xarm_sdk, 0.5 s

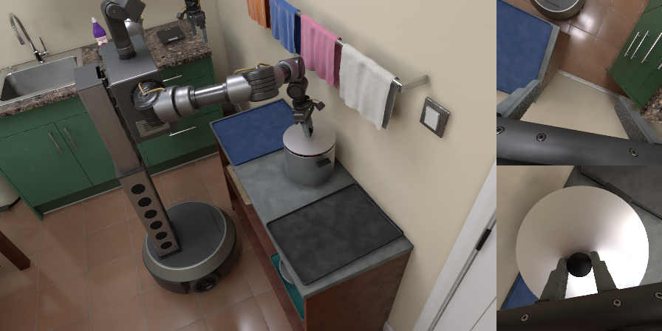R 623 -340 222, 14 -15 -98, -73 -68 0, 33. L 413 372 421, 0 0 -100, -16 99 0, 110. Base. Camera 46 -1363 1184, 20 69 -69, 91 -39 -12
right.set_servo_cartesian([623.2, -340.1, 222.4, -179.8, -12.0, -47.2])
right.set_gripper_position(254)
left.set_servo_cartesian([412.9, 371.8, 420.5, -179.8, -0.2, -170.6])
left.set_gripper_position(850)
base.move(0.0, 0.0, 0.0)

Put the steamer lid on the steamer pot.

right.set_servo_cartesian([623.7, -340.9, 216.5, -179.9, -12.1, -47.1])
right.set_gripper_position(0)
left.set_servo_cartesian([412.6, 371.6, 420.6, -179.8, -0.2, -170.6])
